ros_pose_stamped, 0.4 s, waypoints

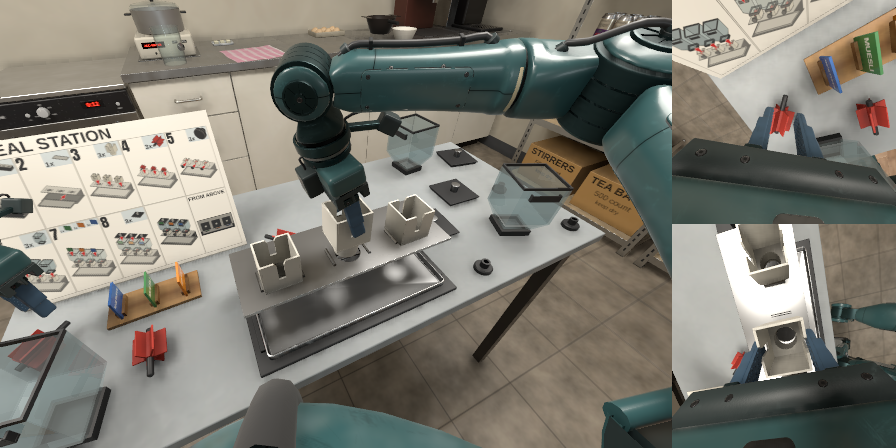R 444 -94 194, 7 -26 -96, -97 -26 0, 56. L 438 406 92, 0 1 -100, -42 -91 -1, 30. Base. Camera 112 -15 484, 73 -13 -67, -18 -98 0
right_pose: {position: {x: 0.4436, y: -0.0943, z: 0.1940}, orientation: {x: 0.786, y: -0.604, z: 0.106, w: 0.084}}
right_gripper: {position: 0.0556}
left_pose: {position: {x: 0.4380, y: 0.4060, z: 0.0923}, orientation: {x: -0.976, y: 0.218, z: 0.000, w: 0.007}}
left_gripper: {position: 0.0297}
base: {forward: 0.0000, left: 0.0000, turn_left: 0.000}

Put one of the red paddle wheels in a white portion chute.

right_pose: {position: {x: 0.4462, y: -0.0986, z: 0.1839}, orientation: {x: 0.783, y: -0.608, z: 0.104, w: 0.082}}
right_gripper: {position: 0.0507}
left_pose: {position: {x: 0.4408, y: 0.4042, z: 0.0571}, orientation: {x: -0.976, y: 0.218, z: -0.001, w: 0.003}}
